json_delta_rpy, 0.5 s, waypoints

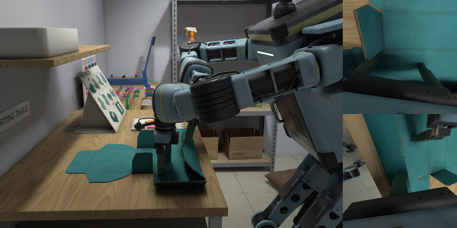R 404 -70 50, 25 1 -97, 97 1 25, 0. L 487 65 15, 1 0 -100, -19 -98 0, 106. Base. Camera 476 1060 439, -1 -97 -25, -100 1 -1

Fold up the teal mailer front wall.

{"right": {"position": {"x": -41.4, "y": -47.9, "z": 57.1}, "rotation": {"roll": 0.1, "pitch": 9.6, "yaw": 0.0}}, "left": {"position": {"x": -1.2, "y": 0.4, "z": -9.0}, "rotation": {"roll": 0.7, "pitch": 0.2, "yaw": -0.2}, "grip": 0.97}, "base": {"forward": 0.1, "left": -0.1, "turn_left": 0.0}}
